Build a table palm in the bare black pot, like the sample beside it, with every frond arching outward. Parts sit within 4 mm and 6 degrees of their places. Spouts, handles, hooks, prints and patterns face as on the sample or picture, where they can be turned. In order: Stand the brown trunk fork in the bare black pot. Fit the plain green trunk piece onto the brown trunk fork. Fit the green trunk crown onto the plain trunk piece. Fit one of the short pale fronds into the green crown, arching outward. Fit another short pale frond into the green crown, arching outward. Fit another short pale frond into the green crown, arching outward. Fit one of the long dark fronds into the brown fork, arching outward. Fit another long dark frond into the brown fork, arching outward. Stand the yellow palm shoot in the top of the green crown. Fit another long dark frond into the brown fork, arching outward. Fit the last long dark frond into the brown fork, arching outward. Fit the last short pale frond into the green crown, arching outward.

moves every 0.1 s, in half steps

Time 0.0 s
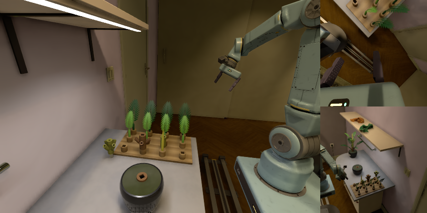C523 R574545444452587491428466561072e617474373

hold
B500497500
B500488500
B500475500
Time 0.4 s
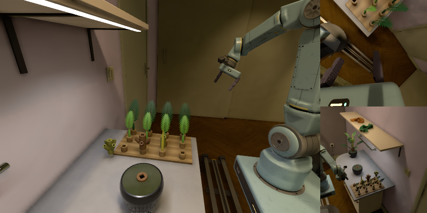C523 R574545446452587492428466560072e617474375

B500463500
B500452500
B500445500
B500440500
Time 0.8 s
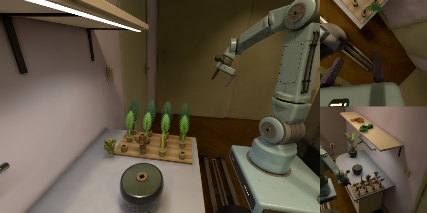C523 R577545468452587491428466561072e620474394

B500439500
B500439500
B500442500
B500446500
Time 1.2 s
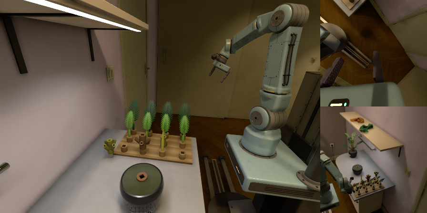C523 R581545493452587491428466561072e623474420

B500455500
B500465501
B500476501
B500489500
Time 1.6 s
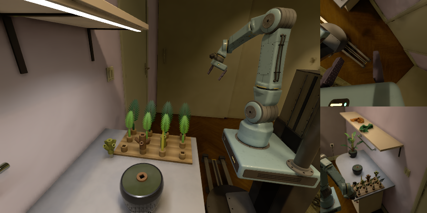C523 R583545507452587491428466560072e626474436

hold
hold
hold
hold
hold
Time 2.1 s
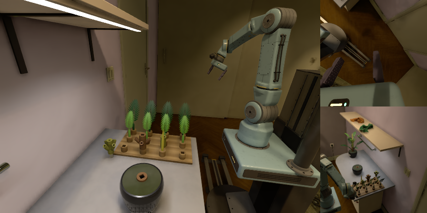C523 R583545507452587491428466560072e626474436

R487502488503490501473
R472506472507478502500
R453508456511466500500
R441510443513456501500
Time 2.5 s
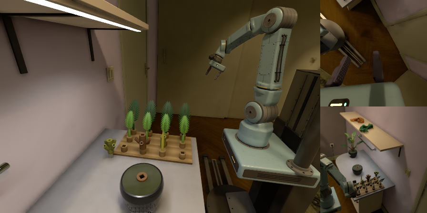C523 R577546501453587488420463547048e625473435

R429512433516448502500
R424514427519444503500
R424516427519444503500
R426516426519442503500
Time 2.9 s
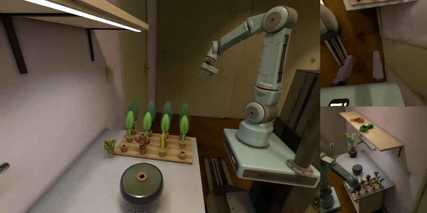C523 R561549486457588481410458507045e624473432

R426516426520444503500
R426516426521444505500
R427518423521444505500
R428518425521444505500
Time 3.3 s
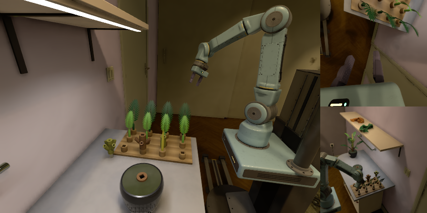C523 R545553470464591478418458462045e620473433

R428520425522446506500
R428520425522446506500
R430522424522446506500
R429524423523444508500
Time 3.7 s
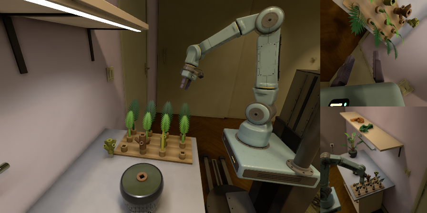C523 R530557454469593479443464426045e613475436

R433528423523446508500
R435532422523446510500
R438536423521446511500
R442540422520444512500e440520523
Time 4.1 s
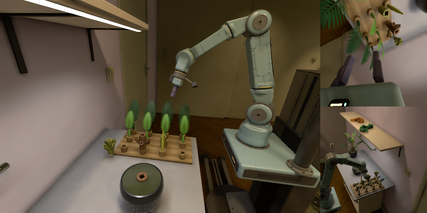C523 R516564437470594482482476405045e602477439

R444546423517444511500e435524521
R447550424515446511500e430528512
R450554421514444514500
R455558423514446514500
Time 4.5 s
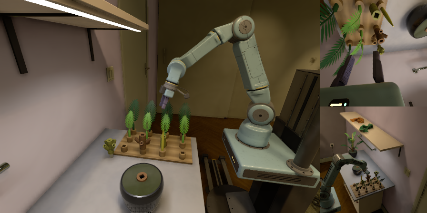C523 R504575420470593481525488404045e587483443

R460556430513450512500
R463550437511454511500
R474538454507466508500
R482526471506478504500
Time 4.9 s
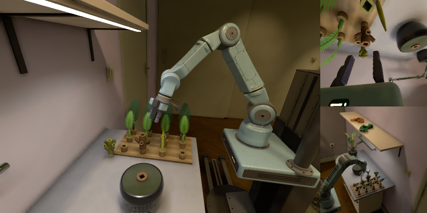C523 R496586407470593478556498417045e574491442

R492512484
R497504497501496502500
hold
R501500502
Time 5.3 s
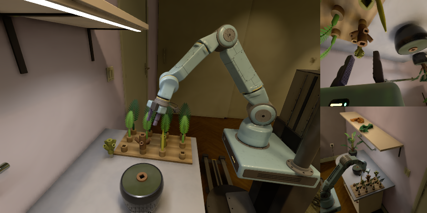C523 R495587405470593478560501420045e572492441

R499502498
R490512502499498498500
R478524504499494498500
R464538506499488498500
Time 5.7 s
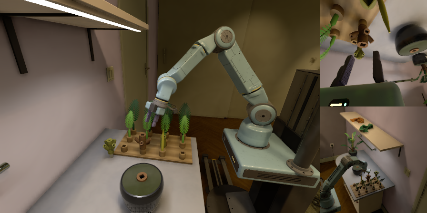C523 R493590405471593477562500421045e568494442

R460548503500486500500
R467554498
R479552491500498500500
R484544491
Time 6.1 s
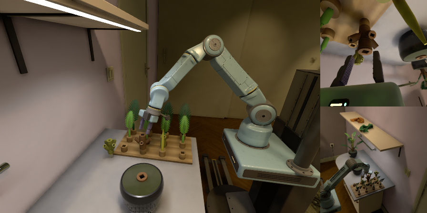C523 R486601404473593475567499426045e559503444

R487536494
R490526497
R493518498
R496508500
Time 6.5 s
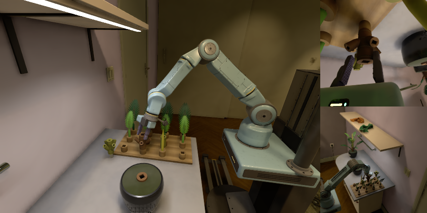C523 R483607404473593475567499426045e554507443

hold
hold
R500500500500500500460
R500500500500500500460
R500500500500500500460
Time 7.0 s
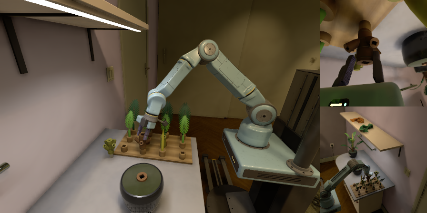C523 R483607404473593475567499426038e554508443

R500500500500500500462
hold
hold
R500492500
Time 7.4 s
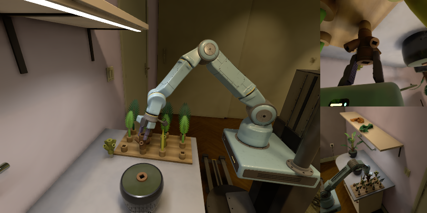C523 R483607404473593475567499426033e554508443

R500478500
R500462500
R500448500
R505442485502506499500
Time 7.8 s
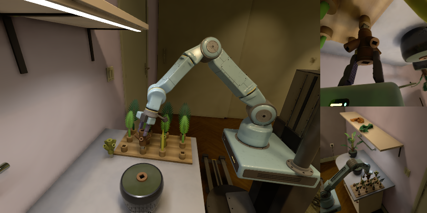C523 R483600404473593475567499425033e557504443

R516444459504518499500
R525448432503530497500
R532452417505538496500
R531458409505540496500
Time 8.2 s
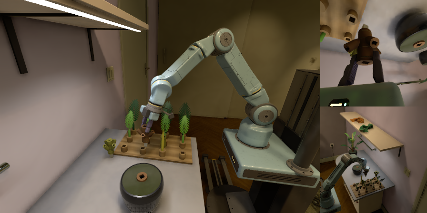C523 R488588391471594483550500414033e565495427

R529460405502540499500
R527460404500540500500
R526462402497540499500
R522466401496538500500
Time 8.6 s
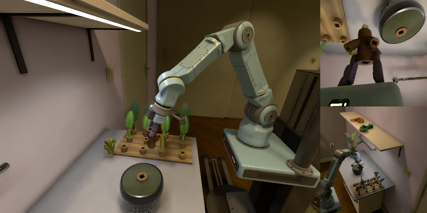C523 R494580370467594493522500403033e573491408

R522468403496538501500
R523476405497542503500
R523494411499546503500e512518427
R518508431501540504500
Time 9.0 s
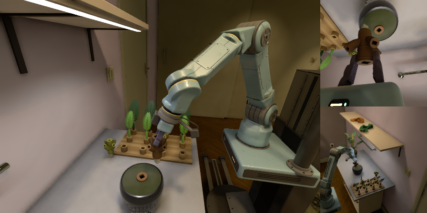C523 R499575350465594502491498400033e577493392

R513512450501532504500
R508508471501520502500
R502504489
hold
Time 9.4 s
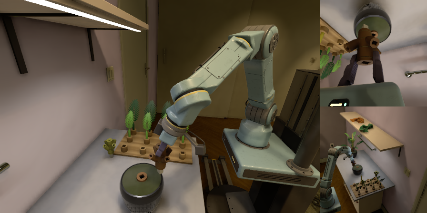C523 R501577343464593508475499403033e578496384

hold
R484502502
R464504501
R447506501
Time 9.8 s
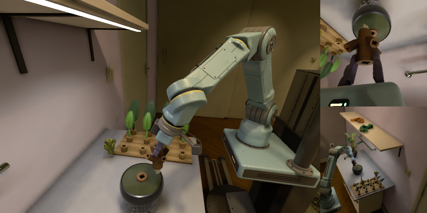C523 R497577343464593508475499403033e575498384

R441508502
R445510502503500501500
R460514501
R480516499
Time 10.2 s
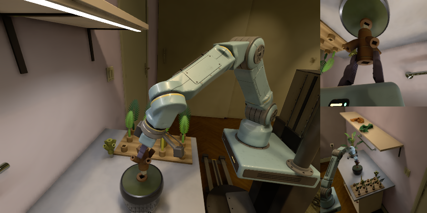C523 R486579343464593509476500403033e568505382

R494516500
R500516500
R500514500
R500514500
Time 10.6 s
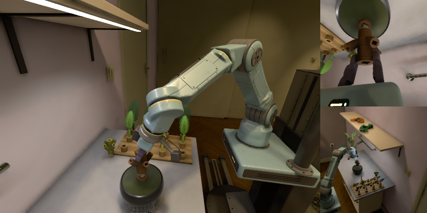C523 R485583343464593509476500403033e567507381

R500516500498500501500
R500520500
R498520501
R498516501499500498500
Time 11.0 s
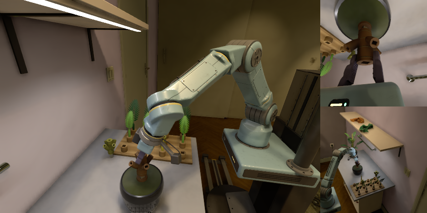C523 R485585343464593508476499403033e566507381

hold
hold
R500504500
R500506500
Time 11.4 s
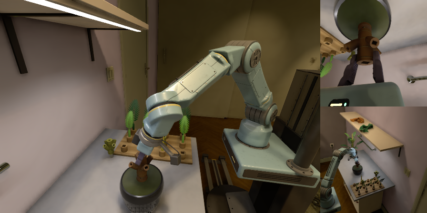C523 R485586343464593508475499403033e566507381

R500512500
R500520500
R500526500
R500526500
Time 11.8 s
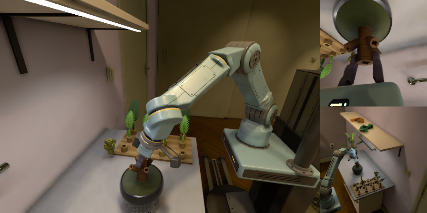C523 R485589343464593508475499403033e565508381

R500518500
R500514500502500499500
hold
hold
